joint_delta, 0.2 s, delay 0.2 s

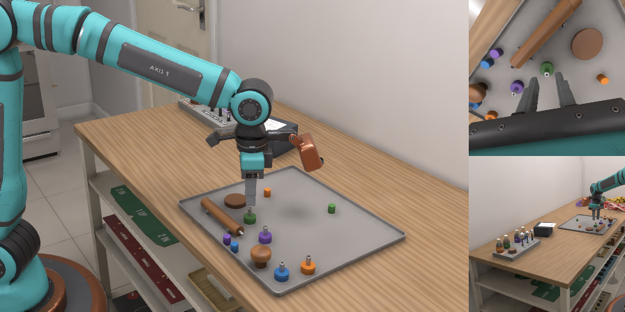R joints 26 5 105 0 69 -10, 628 -275 71, 0 0 -100, 27 96 0, 28. Base. Camera 275 -1255 680, 28 86 -44, 95 -30 0

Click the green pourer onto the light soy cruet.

R500511525500464500500 B500500500
